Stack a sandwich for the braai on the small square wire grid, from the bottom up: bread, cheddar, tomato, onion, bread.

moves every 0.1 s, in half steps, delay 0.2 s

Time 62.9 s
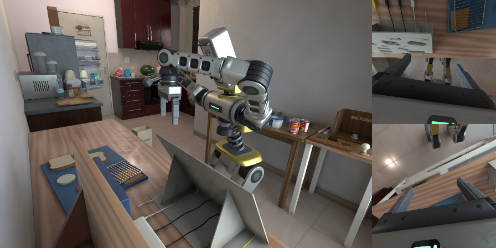C520 R480570510500600500544500410110e476527581 L486562421500600500456500590110e553520395

hold
R500494500 L500494500
R500480500e500482500 L500480500e500482500
R500464500e500464500 L500464500e500464500
R500454500e500456500 L500454500e500456500
R500452500e501456499 L500452500e499456501
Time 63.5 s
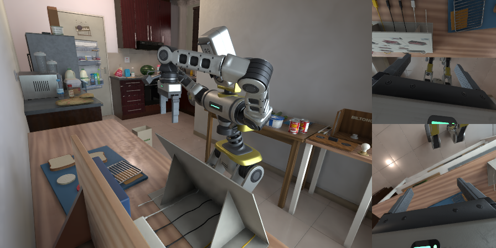C520 R480566510500600500544500410110e476526581 L486559421500600500456500590110e552518395

R500454500e501456499 L500454500e499456501
R500458500e500458500 L500458500e500458500
R500468500e499462501 L500468500e500462497
R500486500e499476501 L500486500e500476497
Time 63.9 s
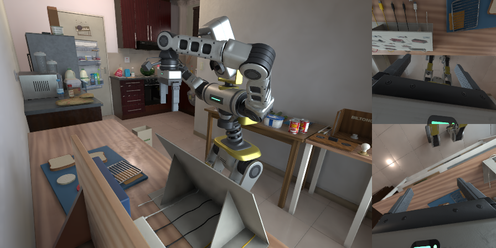C520 R480556510500600500544500410110e476516580 L486549421500600500456500590110e552508395

hold
hold
hold
hold
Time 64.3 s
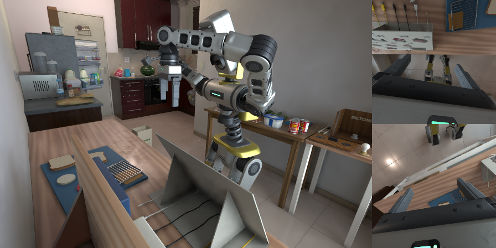C520 R480553510500600500544500410110e476510581 L486546421500600500456500590110e552503395

hold
B500500502
B500500507
B500500514
B500500519
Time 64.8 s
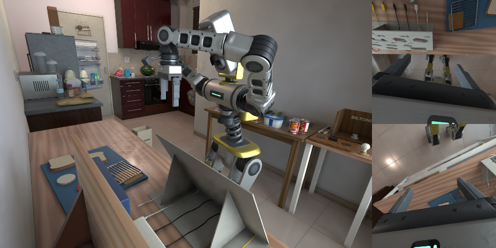C520 R480553509500600500544500410110e476511581 L487546421500600500455500590110e553503395

B500500525
B500500530
L501500499 B500500535
R500500497 B500500540
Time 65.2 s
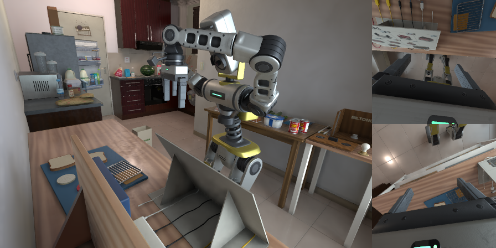C520 R480553504500600500550500414110e472511575 L492546416500600500450500586110e559503394

B500500546
B500500551
B500500555
B500500559
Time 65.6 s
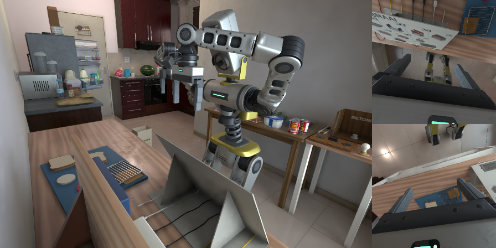C520 R480553492500600500561500421110e464510563 L504546407500600500439500579110e572503394

B500500563
B500500566
L501500499 B500500570
B500500573
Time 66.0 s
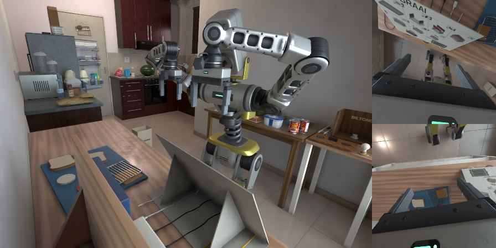C520 R484553477500600500575500433110e454510544 L523546398500600500425500567110e591503397

B500500576
B500500578
B500500581
B500500582
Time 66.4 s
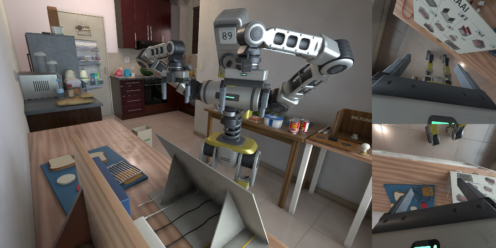C520 R491553459500600500588500452110e448510518 L548546390500600500412500548110e614503405

B500500583
B500500584
B500500585
B500500585
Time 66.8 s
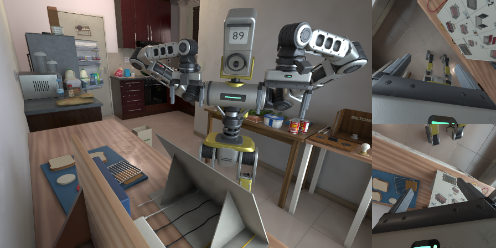C520 R505553442500600500597500475110e447510489 L576546390500600500403500525110e637503420

B500500585
B500500584
B500500583
B500500582
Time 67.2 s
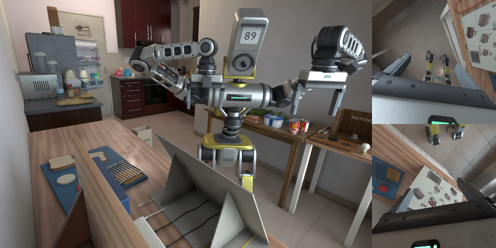C520 R520553430500600500600500498110e455510459 L601546395500600500400500502110e655503442

B500500580
B500500577
B500500575
B500500572
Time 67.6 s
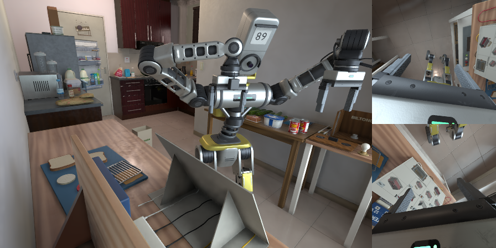C520 R542553420500600500597500526110e469510432 L630546409500600500403500474110e667503466

B500500569
B500500566
B500500562
B500500558
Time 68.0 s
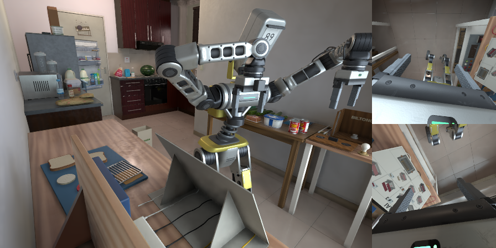C520 R560553417500600500589500546110e487510413 L648546425500600500411500454110e673503489

B500500553
B500500548
B500500544
L499500499 B500500539
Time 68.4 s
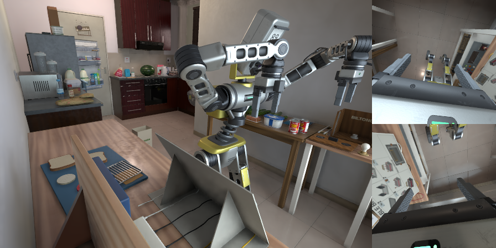C520 R575553417500600500579500561110e504510400 L660546441500600500421500439110e673503509

B500500534
B500500528
B500500522
B500500517
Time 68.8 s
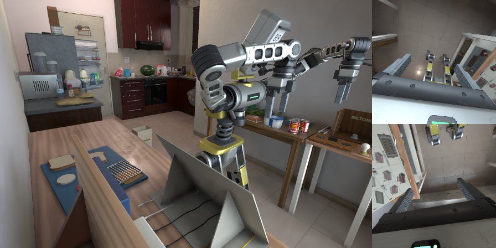C520 R585553419500600500572500570110e517510394 L667546452500600500428500430110e672503522

R497500500 L499500499 B500500512
hold
B497500501
B489500500
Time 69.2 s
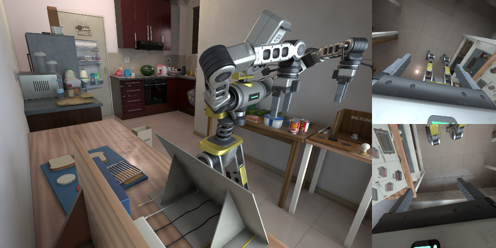C520 R588553420500600500569500573110e523511391 L669546457500600500432500427110e670503528

B477500500
R497498503 B465500500
B456500500
B448500500
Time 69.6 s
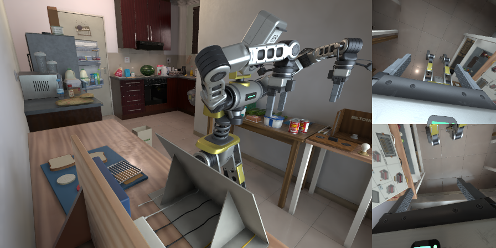C520 R584553424500600500569500573110e520511394 L664546461500600500432500427110e667503531

B442500501
B437500501
B435500500
B435500500
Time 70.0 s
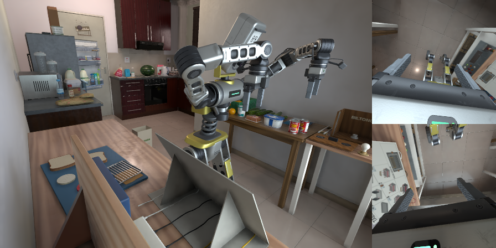C520 R566553440500600500568500573110e504511409 L647546477500600500432500427110e651503546

B437500500
B441500500
B447500500
B455500500
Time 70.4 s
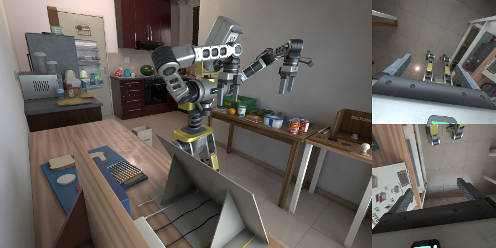C520 R546553460500600500568500573110e483511429 L626546497500600500432500427110e630503566

B464500500
B474500500
B485500501
B495500498
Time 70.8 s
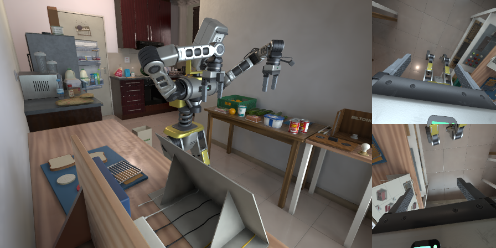C520 R532553473500600500568500573110e468511443 L612546510500600500432500427110e615503580

B500500489
B501500476
B500500463
L496498499 B500500451
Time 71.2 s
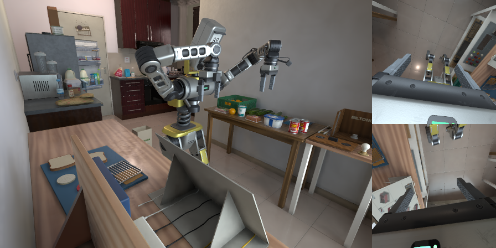C520 R529553474500600500570500571110e464511446 L610546509500600500430500428110e612503581

R497500500 B500500440
B500500433
B499500429
L500500500 B499500427
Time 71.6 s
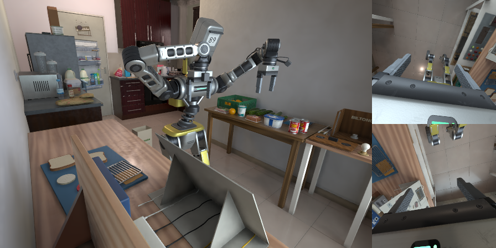C520 R515553471500600500580500559110e449511453 L601546493500600500420500441110e615503566

L500500500 B500500428
B500500432
B500500439
B500500449
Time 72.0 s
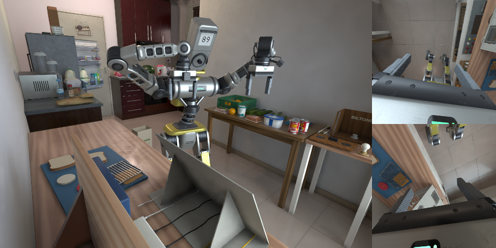C520 R496553472500600500592500540110e427511469 L584546474500600500409500460110e614503542

B500500461
B500500473
L501500501 B500500487
R503500500 L503500503
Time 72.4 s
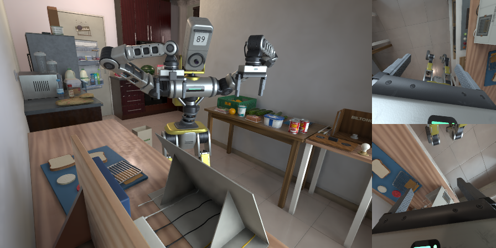C520 R484553475500600500596500527110e414511483 L572546464500600500404500473110e610503525

hold
hold
hold
R480512497500516500500
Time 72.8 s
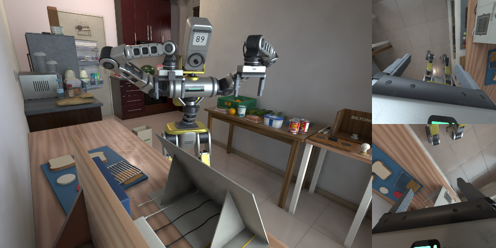C520 R483553475500600500597500526110e413511485 L571546464500600500403500474110e610503523

R459526493500536500500
R439540491500552500500
R428546488500562500500
R421550487500568500500e437560542
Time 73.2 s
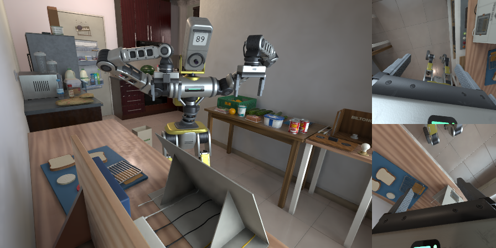C520 R477557474500600500600500508110e409514486 L571546463500600500403500474110e610503523

R418552487500570500500
R418552487500570500500
R419552485499570501500
R421552487500570503500
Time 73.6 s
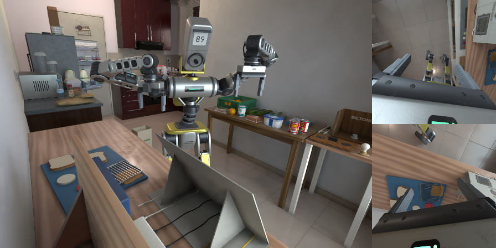C520 R460568471501600500590499457110e395527495 L571546464500600500403500474110e610503523

R419552488501570501500
R418552487500570500500
R418554487499570501500
R419552485499570501500
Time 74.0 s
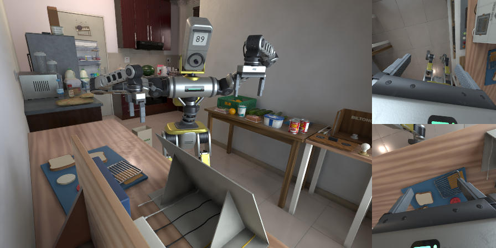C520 R442580468501600500556500417110e387546506 L571546463500600500403500474110e610503523

R419552485500570500500e492538559
R418552487501570501500e492516559
R418550487500570503500e496508550
R419550485499568501500
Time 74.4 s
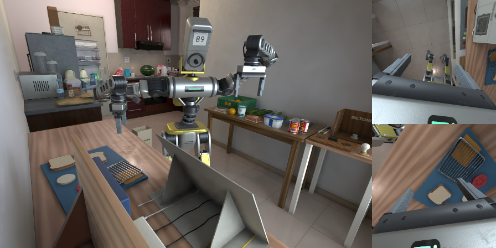C520 R424592466501600500505500400110e384560519 L571546463500600500403500474110e610503523

R419552485499568501500
R418552487499570501500
R421550487499568501500e502512521
R431546488500558500500e502510510
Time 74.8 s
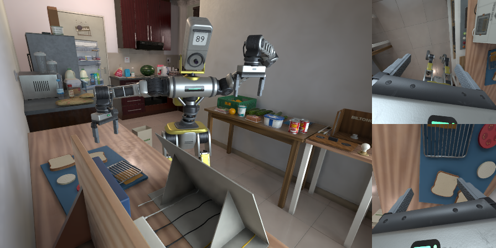C520 R406603463500600500454500411110e383562529 L571546463500600500403500474110e610503523

R446540489500546500500e501508504
R467532493499530501500e500500503
R486524497499514501500e500500503
R493514499500506500500
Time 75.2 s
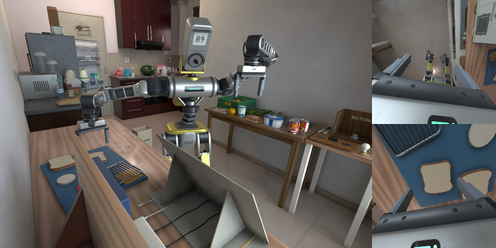C520 R392613461500600500422501437110e384564532 L571546463500600500403500474110e610503523

R497508497
hold
hold
hold
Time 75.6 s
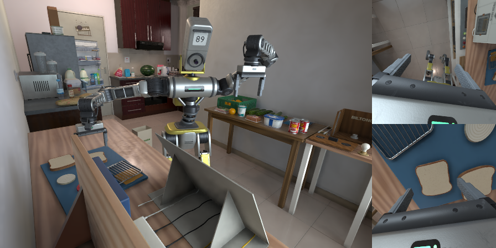C520 R391616460500600500419500441110e384564532 L571546463500600500403500474110e610503523

R497526506
R493554510
R493568507e502506507
R496566504e501506499
R499548501
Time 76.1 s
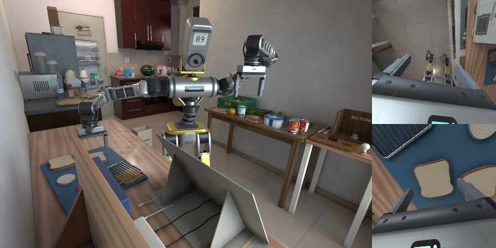C520 R390622461500600500419500441110e384564533 L571546463500600500403500474110e610503523

R501528501
R500512500
hold
hold
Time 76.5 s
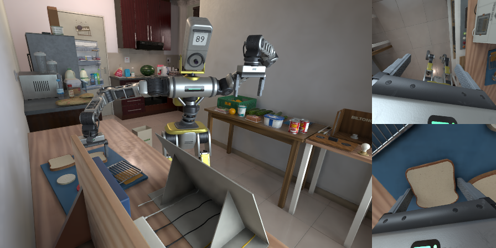C520 R390632462500600500420500441110e384564533 L571546464500600500403500474110e610503523

R500502503500502500481
R500496503
R497496506500508500500
R493496510500518500500
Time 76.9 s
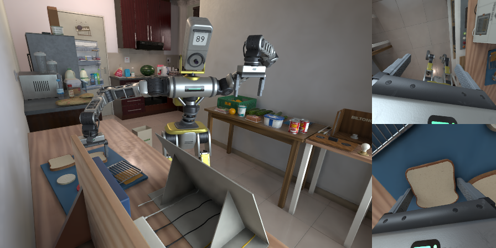C520 R390632462500600500419500441095e384564533 L571546464500600500403500474110e610503523

R489498517500530500500e503512523
R485500524500540500500e506518528
R483500528500544500500
R483500528500546500500
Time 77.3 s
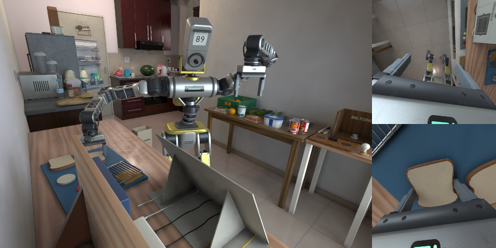C520 R388631464500600500412500452091e384565535 L571546463500600500403500474110e610503523

R483500528500546500500
R483500528500546500500e509516531
R483500528500546500500
R482500527500546500500
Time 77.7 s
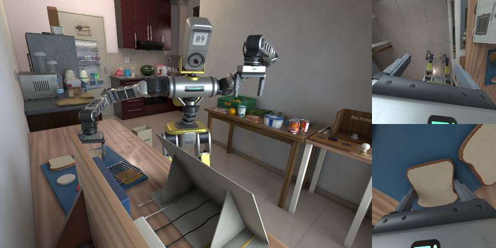C520 R385631470500600500401500485091e385567542 L571546463500600500403500474110e610503523

R482500527501544501500
R483500528501544501500e510512524
R483500528500544500500e512516525
R483500526500544500500e510512524
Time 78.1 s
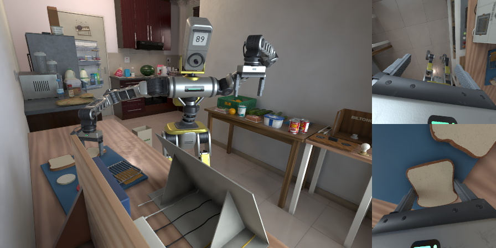C520 R381631477500600500402500520091e387570548 L571546463500600500403500474110e610503523

R488500521500534500500e509508517
R492498514500522500500
R496500507500512500500
R499500501
